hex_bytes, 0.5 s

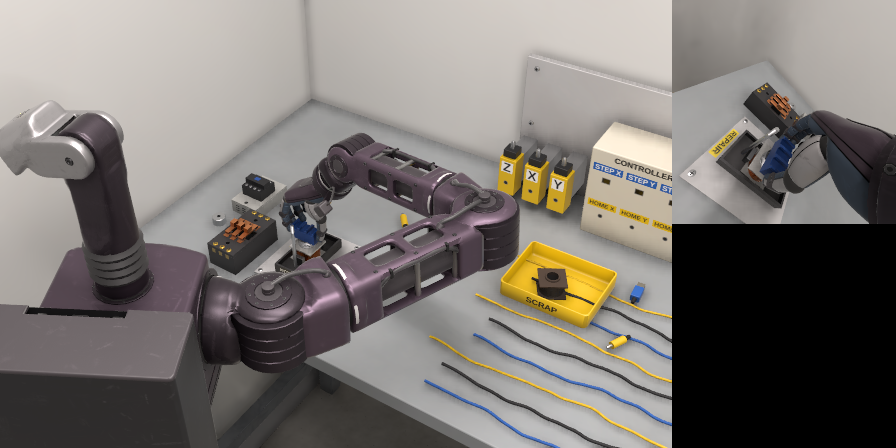R -91 972 1178, 2 100 3, -83 0 56, 44, tips 13 11 105, 17 68 106, 3 68 105, -11 62 102, -23 64 92. Base. Camera 1042, -3 63 77, 100 4 0

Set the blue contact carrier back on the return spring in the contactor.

82189C65280481E8390797FE6CA8037FC8FF8047FE8F28028008F68008019047CE800800800
